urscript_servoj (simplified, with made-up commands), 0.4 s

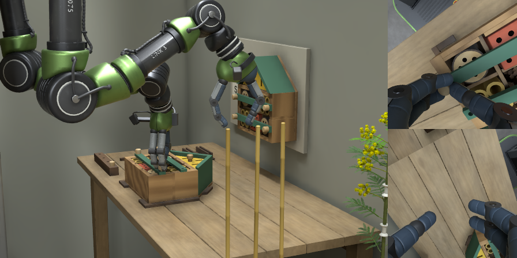R joints 5 -10 131 -16 -83 -158, 425 -279 261, 0 0 -100, -86 50 0, 40, tips 0 -29 145, 12 28 146, -12 28 147. L joints -47 0 95 -35 -93 -93, 377 -23 106, -6 -7 -100, 74 67 -9, 0, tips 0 4 141, 12 -8 144, -12 -16 146. Torso joints 828. Base. Camera -424 -1413 555, 53 82 -22, 84 -55 -1
right: servoj([0.0809, -0.1816, 2.2801, -0.2842, -1.4534, -2.7550])
right: rq_move(174)
right: set_thumb([0.000, -0.029, 0.145])
right: set_index([0.012, 0.028, 0.146])
right: set_middle([-0.012, 0.028, 0.147])
left: servoj([-0.8173, -0.0073, 1.6586, -0.6055, -1.6206, -1.6285])
left: rq_move(255)
left: set_thumb([0.000, 0.004, 0.141])
left: set_index([0.012, -0.008, 0.144])
left: set_middle([-0.012, -0.016, 0.146])
set_torso([0.828])
set_base([0.000, 0.000, 0.0000])

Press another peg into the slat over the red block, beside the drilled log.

right: servoj([0.0799, -0.1804, 2.2810, -0.2849, -1.4558, -2.7548])
left: servoj([-0.8225, -0.0088, 1.6619, -0.6121, -1.6261, -1.6265])
left: rq_move(180)
left: set_thumb([0.000, 0.031, 0.146])
left: set_index([0.012, -0.026, 0.147])
left: set_middle([-0.012, -0.023, 0.147])
set_base([0.000, 0.000, -0.0002])
